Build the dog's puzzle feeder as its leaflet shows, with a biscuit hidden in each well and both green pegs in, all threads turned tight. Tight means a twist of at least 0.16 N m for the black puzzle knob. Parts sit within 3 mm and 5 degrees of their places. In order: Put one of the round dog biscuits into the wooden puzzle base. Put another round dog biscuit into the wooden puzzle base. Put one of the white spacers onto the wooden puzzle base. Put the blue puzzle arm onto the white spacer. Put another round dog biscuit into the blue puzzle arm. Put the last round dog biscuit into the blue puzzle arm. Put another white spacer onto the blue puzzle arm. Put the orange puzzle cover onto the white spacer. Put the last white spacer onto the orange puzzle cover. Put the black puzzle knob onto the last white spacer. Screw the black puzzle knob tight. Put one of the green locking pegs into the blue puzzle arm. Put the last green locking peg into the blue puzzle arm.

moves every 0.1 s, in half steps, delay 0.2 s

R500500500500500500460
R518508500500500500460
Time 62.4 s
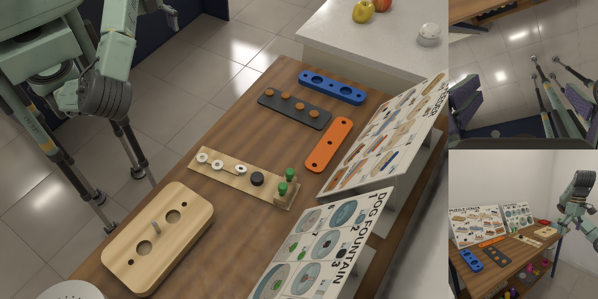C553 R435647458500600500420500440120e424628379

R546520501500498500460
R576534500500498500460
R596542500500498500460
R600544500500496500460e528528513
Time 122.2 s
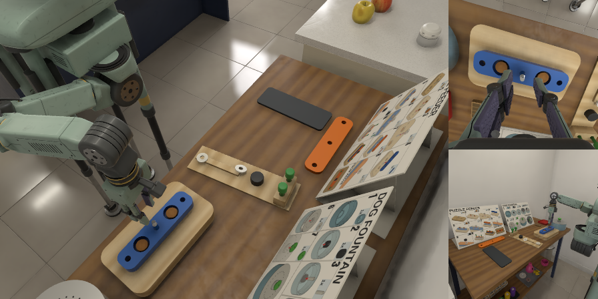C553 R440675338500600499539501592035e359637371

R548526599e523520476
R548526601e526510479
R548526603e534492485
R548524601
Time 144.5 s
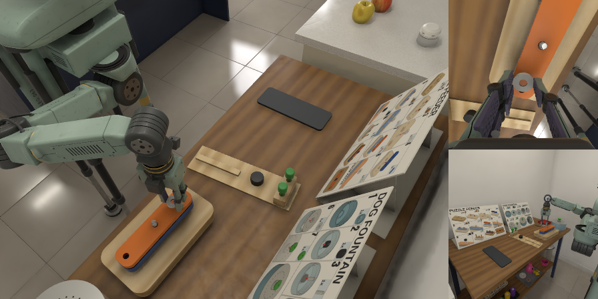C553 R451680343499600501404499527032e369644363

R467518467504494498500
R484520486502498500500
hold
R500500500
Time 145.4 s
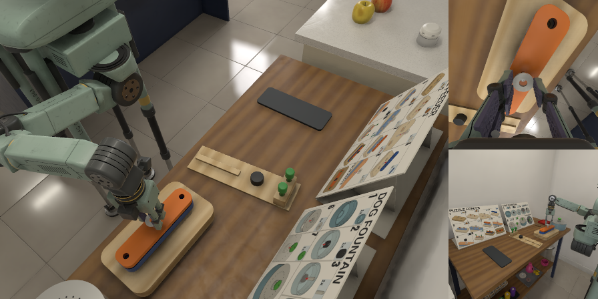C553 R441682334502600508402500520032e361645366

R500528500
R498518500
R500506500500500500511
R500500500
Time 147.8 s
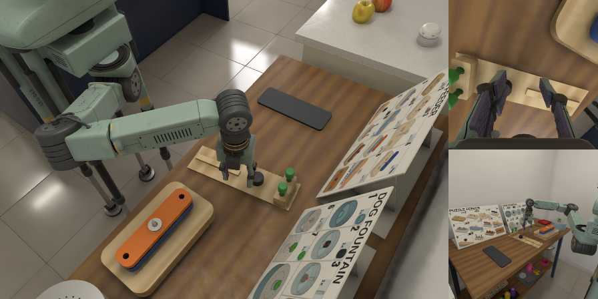C553 R494691367499600501402499519052e403639357

R532508521e538530493
R512504506e512514496
Re500504498
hold
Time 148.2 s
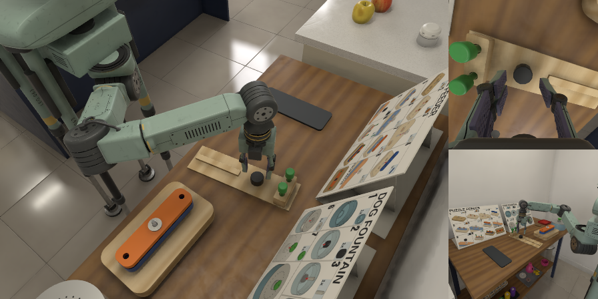C553 R505694373499600500402499519052e417643356

hold
R498522500
R498542500
R500548500
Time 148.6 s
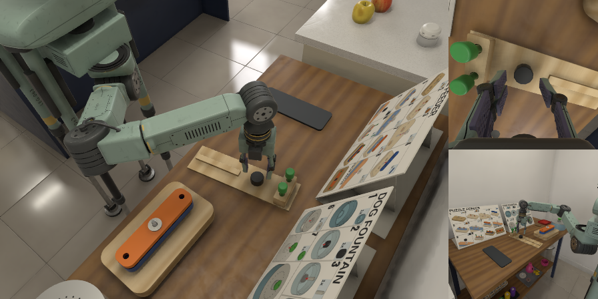C553 R505694373500600500402500519052e417643356

R500538500
R500524500
R500510500
hold
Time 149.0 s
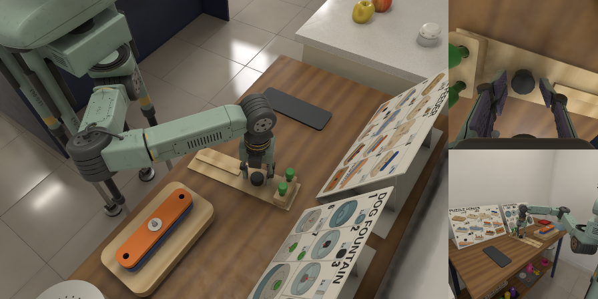C553 R505704373500600500402500519052e417647355

hold
R500498500498500500477
hold
R500500500500500500500
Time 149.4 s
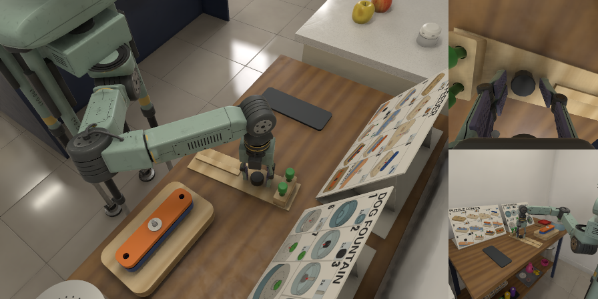C553 R505704373500600500402500519052e416648355

hold
hold
hold
hold
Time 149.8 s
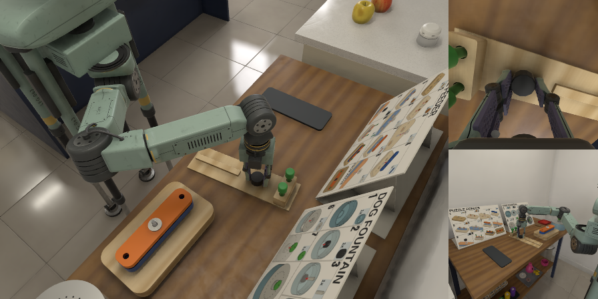C553 R505704373500600500402500519036e416648355

R500500500500500500492
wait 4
R498474500
R494446496
R478428486500496500500
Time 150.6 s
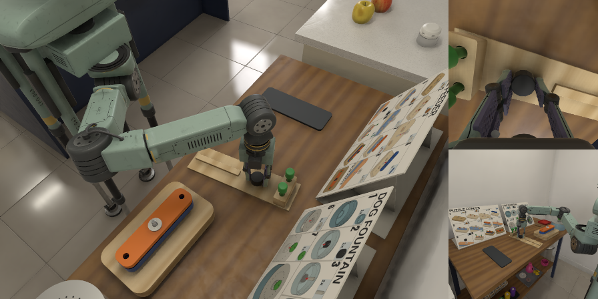C553 R505704373500600500402500519036e416648355

R457430473500490500500
R435448459500484500500
R419468450500480502500
R415482448502480502500
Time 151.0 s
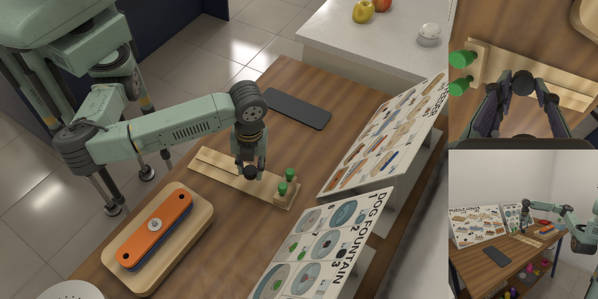C553 R498690369501600500401501514036e411642356

R413482446500480502500
R413482446500480502500
R417482446500480502500
R417482446500480502500e428506514
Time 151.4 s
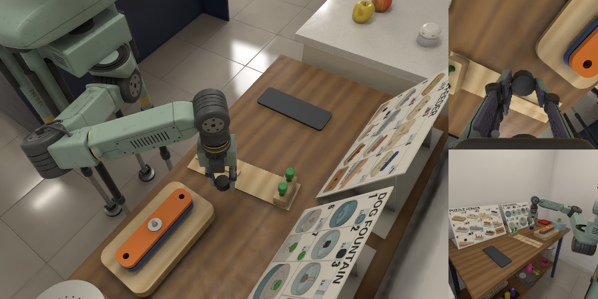C553 R480685358501600500400501499036e394644356

R415480446500480502500e425484526
R413480446500480502500e429484528
R415482448500480500500e435500525
R415482446500480500500e439494529
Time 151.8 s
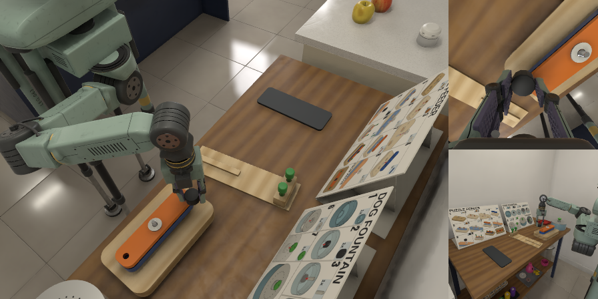C553 R462681347500600500401500484036e377644359

R417484448500482502500e443482535
R439500463500486502500e459492523
R464518477500490500500
R484518488
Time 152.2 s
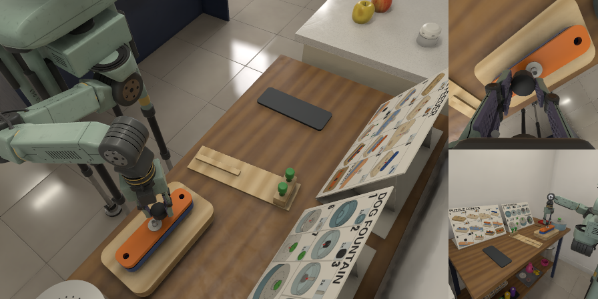C553 R444677336500600500404500471036e364642366

hold
hold
hold
R500510500
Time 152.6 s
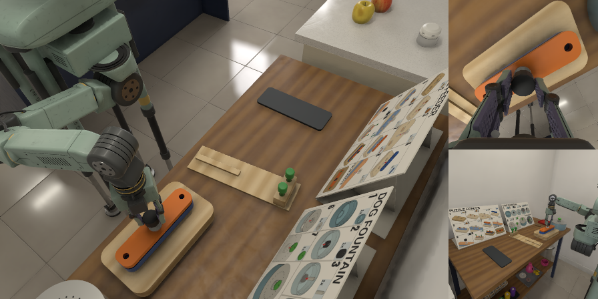C553 R441680334500600500405500468036e360644367

R500520500
R500522500
R502518500
R502512500
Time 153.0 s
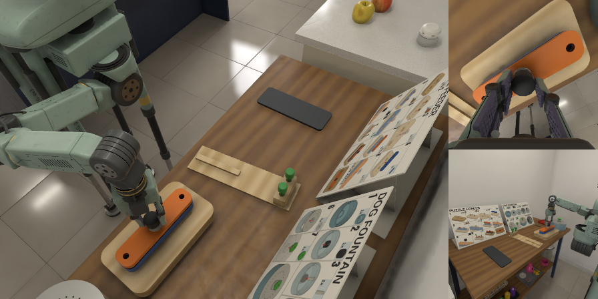C553 R441683334500600500405500468036e360645367

R500504500498500500500
hold
hold
R500502498500520500500
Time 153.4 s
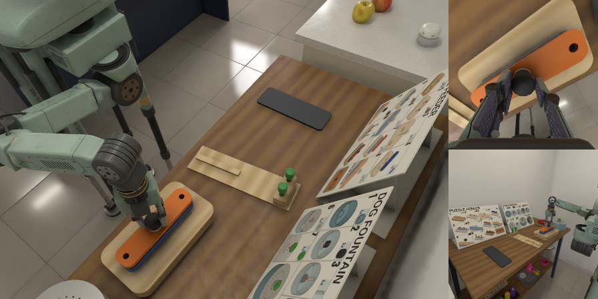C553 R441684334500600500405500468036e360646367

R500502498500544500500
R500502498500574500500
R500502498500600500500
R500502500500612500500e500456520
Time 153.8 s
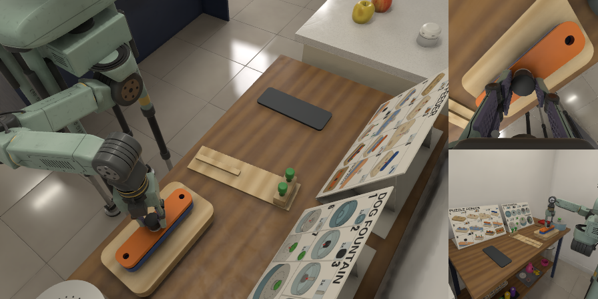C553 R441684334500600500401500488036e359645367

R500502500500614500500e500472514
R498502500500612500500e500490506
R498502500500612500500e500502500
R498502500500616500500e500500500
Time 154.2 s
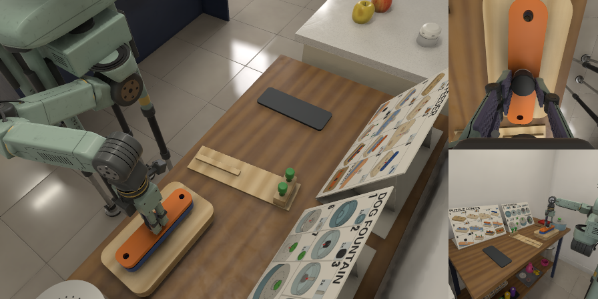C553 R441684334500600500423500563036e359638370

R498502500500614500500e498502500
R498502500500614500500e500500500
R498502502500616500500e498510496
R498502502500614500500e500500500
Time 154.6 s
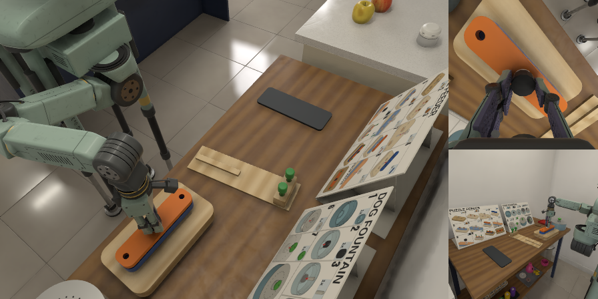C553 R441684334500600500496500600036e360638370

R498502502500614500500e500504498
R498502502500616500500e500496502
R498502502500612500500e500498502
R498502502500612500500e500496502
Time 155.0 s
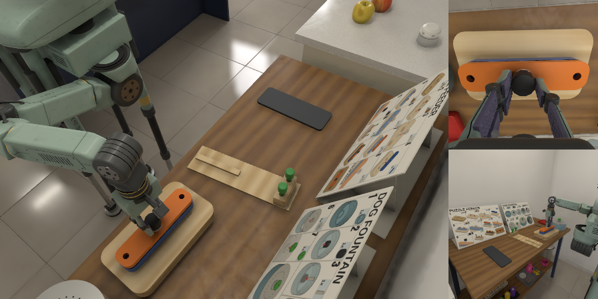C553 R441684334500600500571500570036e359639370

R500502502500614500500e500508496
R500502504500616500500e500500500
R500502504500614500500e500500500
R500502502500614500500e498498502
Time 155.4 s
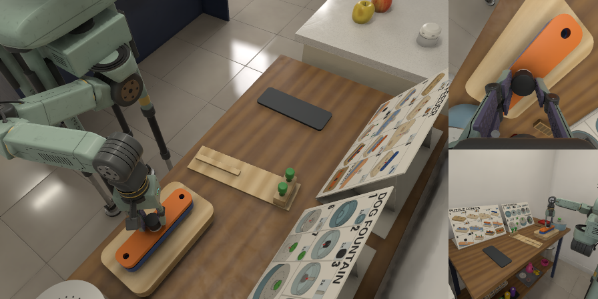C553 R441684334500600499600500495036e359638370

R500502502502612498500e498510496
R502502502500616498500e500500500
R502502502500610500500e500496502
R502502502500582500500e500506498
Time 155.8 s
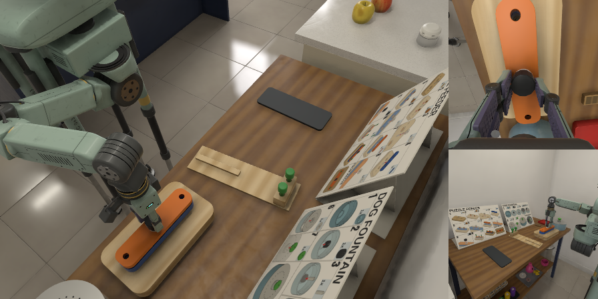C553 R441684334500600500564500423036e360639370

R502502502500548498511
R502502502500522498500
hold
hold
